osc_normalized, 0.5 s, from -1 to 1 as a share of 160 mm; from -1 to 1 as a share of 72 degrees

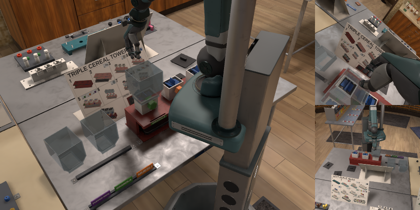R 418 -23 1156, -32 22 -92, 85 -36 -38, 22, tips 15 28 124, 21 65 126, 4 65 125. Base. Camera -217 823 1811, 40 -63 -66, -86 -51 -4

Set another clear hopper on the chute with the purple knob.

[0.059, 0.086, 0.003, -0.004, 0.004, 0.059, 0.43, 0.000, -0.015, 0.000, 0.000, 0.019, -0.006, 0.000, 0.018, 0.000, 0.000, 0.000, 0.000]
